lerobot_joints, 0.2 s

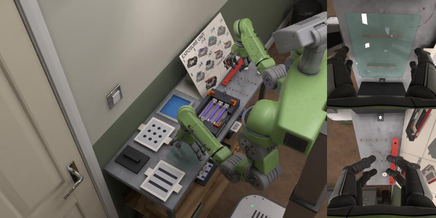R joints 33 -8 78 39 127 140 93, 456 -443 142, 0 0 -100, 100 0 0, 23, tips 19 -20 146, 18 20 146, -18 19 147, -18 -19 146. L joints -18 -13 45 74 130 135 -33, 449 82 32, 0 1 -100, 100 0 0, 126, tips 18 82 142, 18 -81 143, -18 -81 143, -18 81 143. Torso joints 785. Base. Camera -134 942 1562, 41 -50 -76, -82 -56 -7
{"right_j1.pos": 33.3, "right_j2.pos": -8.0, "right_j3.pos": 78.0, "right_j4.pos": 38.7, "right_j5.pos": 126.5, "right_j6.pos": 139.7, "right_j7.pos": 93.0, "right_grip.pos": 18, "right_thumb_x.pos": 18.9, "right_thumb_y.pos": -19.7, "right_thumb_z.pos": 146.4, "right_index_x.pos": 18.4, "right_index_y.pos": 19.5, "right_index_z.pos": 146.3, "right_middle_x.pos": -18.4, "right_middle_y.pos": 19.0, "right_middle_z.pos": 146.7, "right_ring_x.pos": -18.4, "right_ring_y.pos": -19.3, "right_ring_z.pos": 146.2, "left_j1.pos": -17.5, "left_j2.pos": -12.9, "left_j3.pos": 45.0, "left_j4.pos": 74.0, "left_j5.pos": 129.5, "left_j6.pos": 134.8, "left_j7.pos": -32.8, "left_grip.pos": 100, "left_thumb_x.pos": 18.4, "left_thumb_y.pos": 81.5, "left_thumb_z.pos": 142.1, "left_index_x.pos": 18.4, "left_index_y.pos": -80.9, "left_index_z.pos": 142.7, "left_middle_x.pos": -18.4, "left_middle_y.pos": -80.9, "left_middle_z.pos": 142.7, "left_ring_x.pos": -18.4, "left_ring_y.pos": 81.0, "left_ring_z.pos": 142.7, "t1.pos": 785.1, "forward.pos": 0.0, "left.pos": 0.0, "turn_left.pos": 0.0}

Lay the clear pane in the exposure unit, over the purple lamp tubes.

{"right_j1.pos": 33.3, "right_j2.pos": -8.1, "right_j3.pos": 77.7, "right_j4.pos": 39.1, "right_j5.pos": 126.7, "right_j6.pos": 139.3, "right_j7.pos": 93.3, "right_grip.pos": 18, "right_thumb_x.pos": 18.9, "right_thumb_y.pos": -19.8, "right_thumb_z.pos": 146.3, "right_index_x.pos": 18.4, "right_index_y.pos": 19.8, "right_index_z.pos": 146.2, "right_middle_x.pos": -18.4, "right_middle_y.pos": 19.1, "right_middle_z.pos": 146.7, "right_ring_x.pos": -18.4, "right_ring_y.pos": -19.4, "right_ring_z.pos": 146.2, "left_j1.pos": -17.6, "left_j2.pos": -12.4, "left_j3.pos": 43.2, "left_j4.pos": 74.3, "left_j5.pos": 131.1, "left_j6.pos": 132.5, "left_j7.pos": -31.2, "left_grip.pos": 100, "left_thumb_x.pos": 18.4, "left_thumb_y.pos": 80.6, "left_thumb_z.pos": 142.8, "left_index_x.pos": 18.4, "left_index_y.pos": -81.3, "left_index_z.pos": 142.6, "left_middle_x.pos": -18.4, "left_middle_y.pos": -81.3, "left_middle_z.pos": 142.6, "left_ring_x.pos": -18.4, "left_ring_y.pos": 80.4, "left_ring_z.pos": 143.2, "t1.pos": 785.2, "forward.pos": 0.0, "left.pos": 0.0, "turn_left.pos": 0.0}
